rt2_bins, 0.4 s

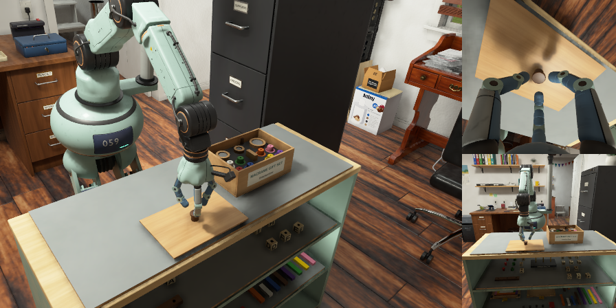R 584 16 869, 1 0 -100, 9 -100 0, 37, tips 0 -27 147, 23 13 147, -23 13 147. Base. Camera 1250 -403 1506, -67 53 -52, 59 81 6

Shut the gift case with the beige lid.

0 127 128 113 128 128 128 189 128 128 128 128 128 128 128 128 128 128 128 128
